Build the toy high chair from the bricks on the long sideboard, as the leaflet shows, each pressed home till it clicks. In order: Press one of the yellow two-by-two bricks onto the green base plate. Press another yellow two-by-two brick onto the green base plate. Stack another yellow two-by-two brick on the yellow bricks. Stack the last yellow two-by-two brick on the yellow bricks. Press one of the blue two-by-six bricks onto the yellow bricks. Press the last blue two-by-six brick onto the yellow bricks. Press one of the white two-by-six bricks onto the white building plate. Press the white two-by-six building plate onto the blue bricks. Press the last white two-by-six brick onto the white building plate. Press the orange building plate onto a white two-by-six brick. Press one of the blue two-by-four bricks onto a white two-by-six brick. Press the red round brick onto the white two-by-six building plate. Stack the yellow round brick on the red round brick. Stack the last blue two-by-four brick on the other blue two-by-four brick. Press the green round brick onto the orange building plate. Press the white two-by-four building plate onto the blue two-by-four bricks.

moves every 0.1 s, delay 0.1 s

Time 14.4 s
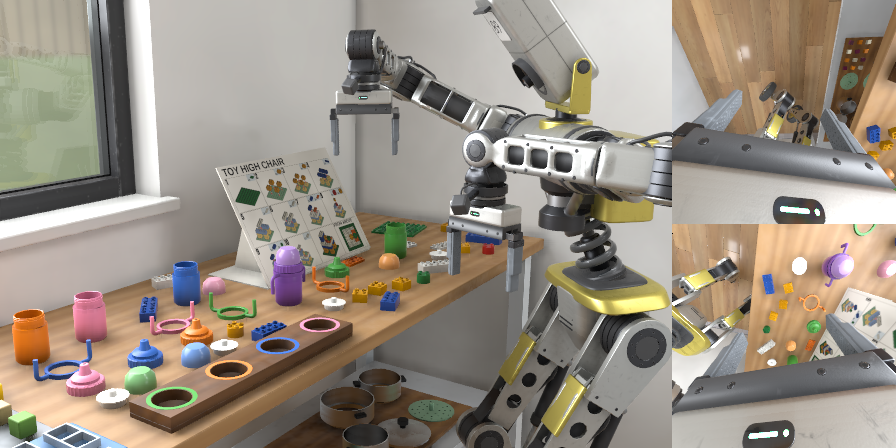C513 R515558646501600500401502513110e539523710 L560597552500600500436500577110e616545506

R498499501500499501500
R499500500
hold
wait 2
R500514500500500500493e500502503
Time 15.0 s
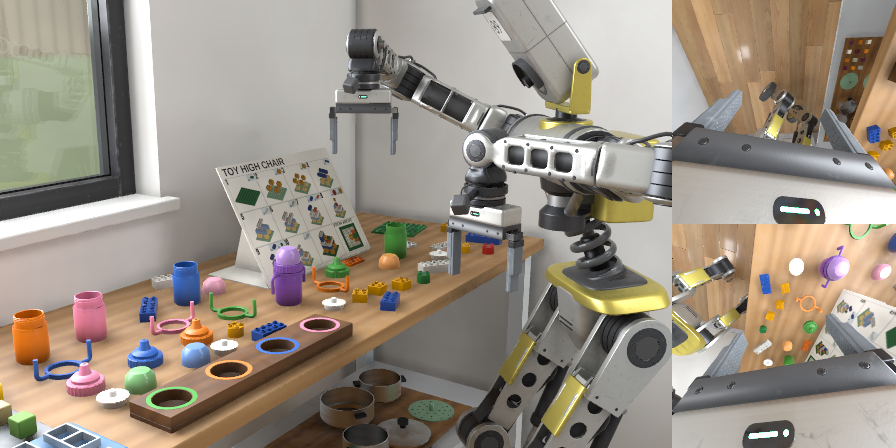C513 R515557646500600500401500511110e539523711 L561597552500600500436500577110e616545506

R500528500500500500483
R500541500
R499548499500500500489
R499552499
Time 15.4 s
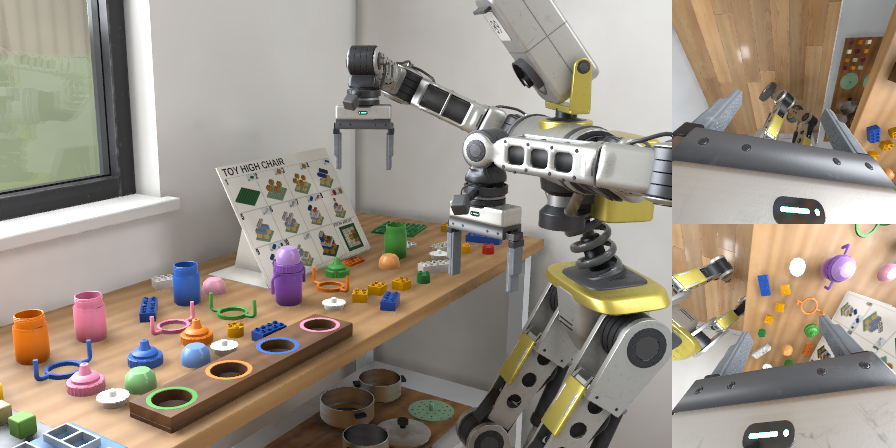C513 R515568646500600500401500511093e538526713 L561597552500600500436500577110e616545506

R500552499500500500489
R500553500
R499552500500500500489e495521502
R499552500e495520499
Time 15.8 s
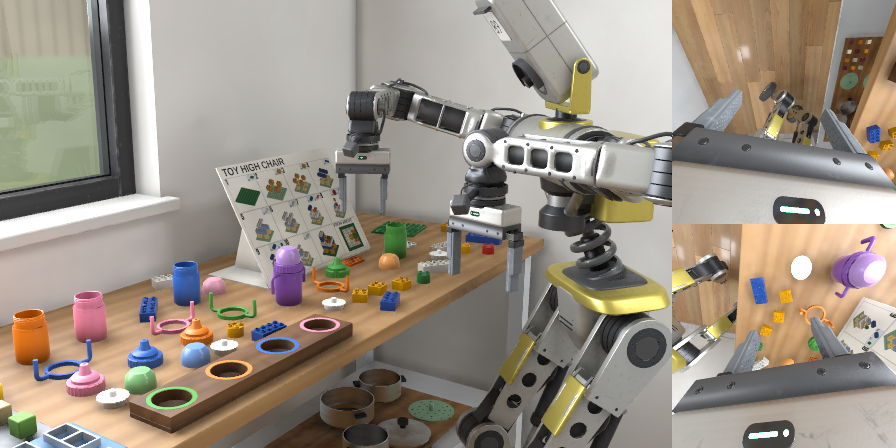C513 R514591645500600500401500511071e535537714 L561597552500600500436500577110e616545506

R499552499500500500490
R500550499
R500546499500500500496
R500535500
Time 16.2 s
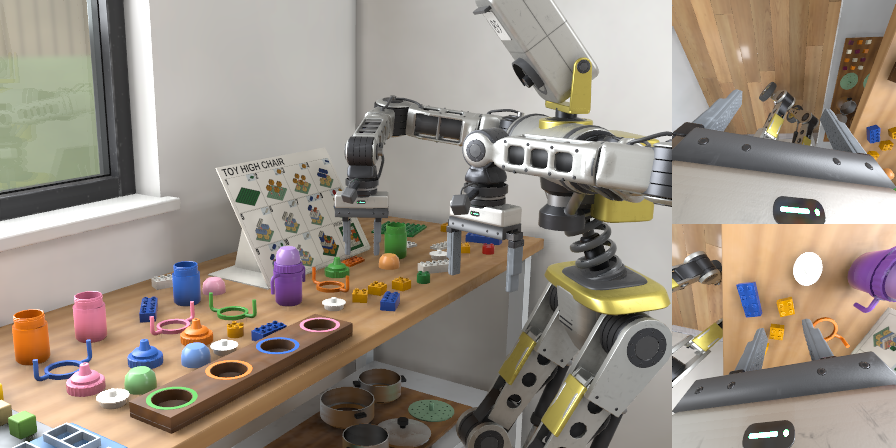C513 R514614645500600500401500511050e533546713 L560597552500600500436500577110e616545505

R499523500
R499511500
hold
R500500500
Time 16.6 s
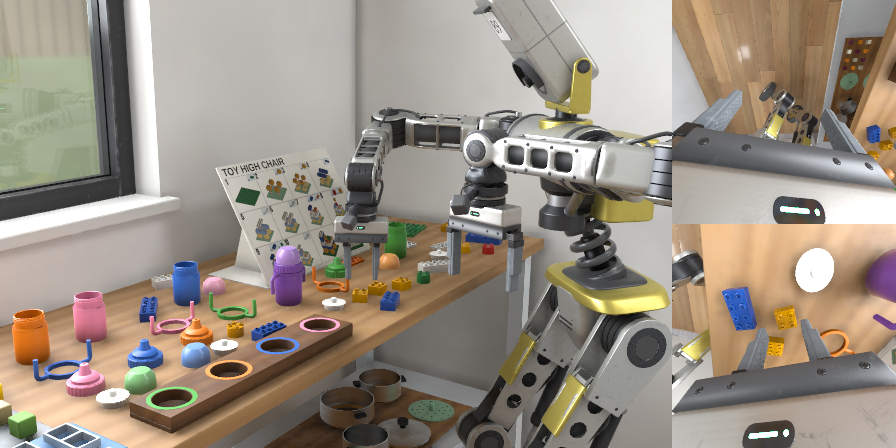C513 R514625645500600501401500511046e532552712 L560597552500600500436500577110e616545505

hold
R500502500
R500514500
R499525500500501500500
R499526500
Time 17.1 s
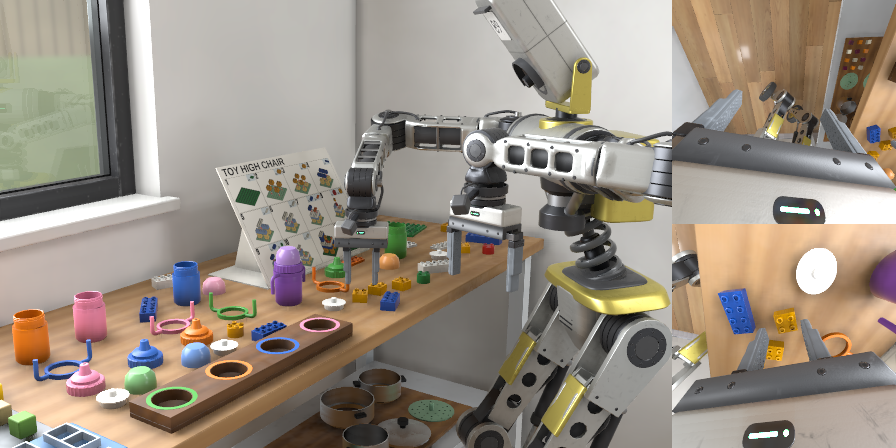C513 R514629645500600500401500511046e532553712 L561597552500600500436500577110e616545506

R499520500
R500511500
hold
hold
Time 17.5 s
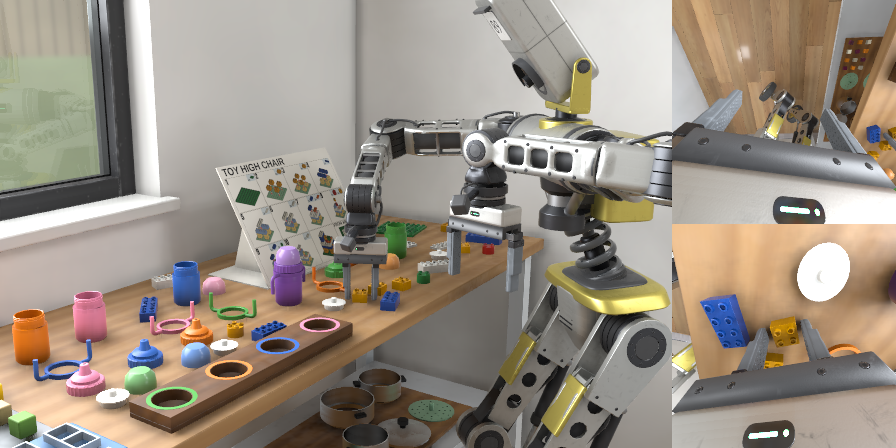C513 R513636645500600500401500512046e532558711 L560597552500600500436500577110e616545506

R500500500500500500460
R500500500500500500460
R500500500500500500469
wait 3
R500485500
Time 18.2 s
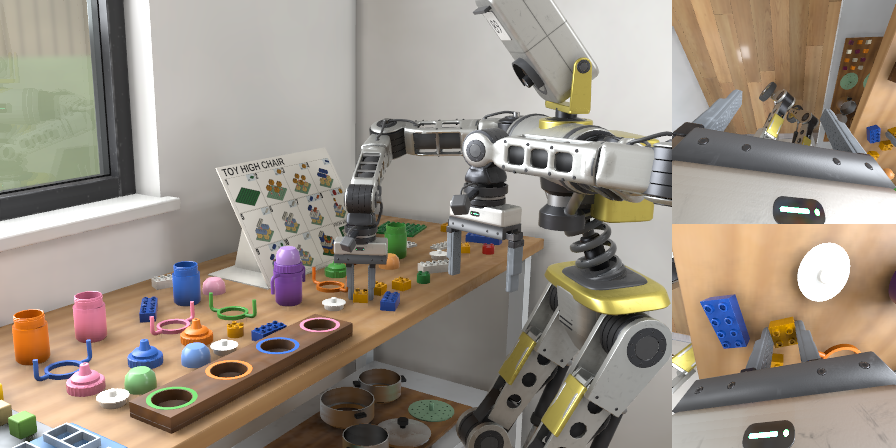C513 R513636645500600500401500512031e532558711 L560597552500600500436500577110e616545506

R500470501e501481505 Le500501500
R501457505
R503451511500501500500
R505452522500502500500
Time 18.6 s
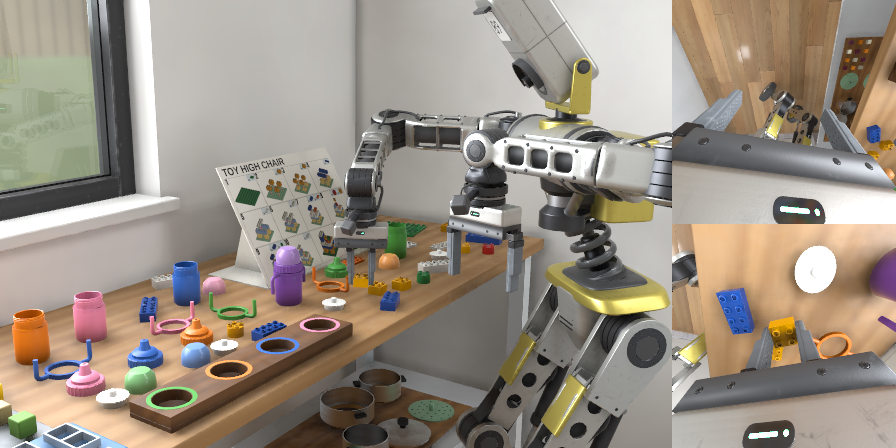C513 R513628645500600500401500512031e532552713 L561597552500600500436500577110e616545506

R508460534500502500500
R511472543500502500500
R513481549500503499500
R513490552501504499500
